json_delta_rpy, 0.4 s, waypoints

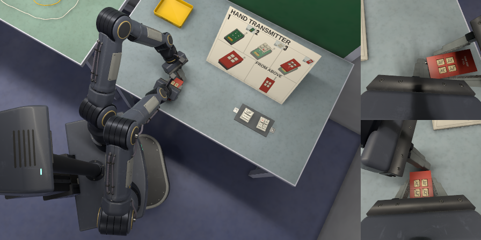R 384 325 28, 43 44 -79, 71 -71 -1, 56. L 430 350 22, 30 -51 -81, -87 -49 -1, 0. Base. Camera 308 -131 1348, 5 21 -98, 98 -21 0

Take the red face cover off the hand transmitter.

{"right": {"position": {"x": -1.4, "y": -0.7, "z": 19.5}, "rotation": {"roll": 0.0, "pitch": -0.7, "yaw": 0.0}, "grip": 0.42}, "left": {"position": {"x": -0.4, "y": -0.6, "z": -2.0}, "rotation": {"roll": 0.4, "pitch": 0.9, "yaw": 0.1}}}
